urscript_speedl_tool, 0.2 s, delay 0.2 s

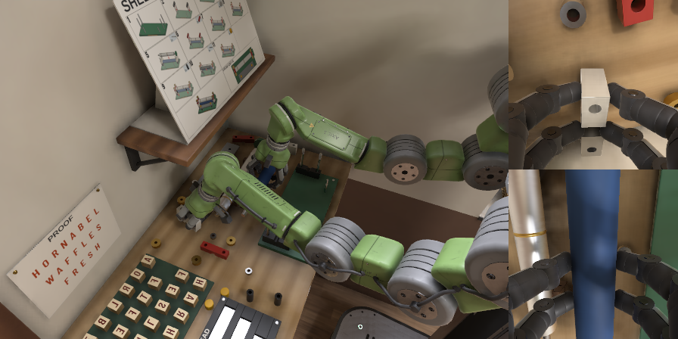R 45 770 734, -18 98 9, 90 20 -38, 28, tips 19 -21 145, 18 23 146, -18 23 146, -18 -22 145. L -159 813 612, -38 91 14, -60 -13 -79, 14, tips 18 15 145, 18 -15 145, -18 -15 145, -18 14 145. Base. Camera 1678, 1 71 71, 100 -2 0

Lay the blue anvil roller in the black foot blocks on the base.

speedl(in_tool([-0.035, 0.127, -0.127, -0.15, 0.01, 0.00]), a=5) # right
rq_move(228) # right
set_thumb([0.000, 0.000, 0.000]) # right
set_index([0.000, 0.000, 0.000]) # right
set_middle([0.000, 0.000, 0.000]) # right
set_ring([0.000, 0.000, 0.000]) # right
speedl(in_tool([0.000, 0.000, 0.000, 0.00, 0.00, 0.00]), a=5) # left
rq_move(255) # left
set_thumb([0.000, 0.000, 0.000]) # left
set_index([0.000, 0.000, 0.000]) # left
set_middle([0.000, 0.000, 0.000]) # left
set_ring([0.000, 0.000, 0.000]) # left
set_base([0.000, 0.000, 0.00])
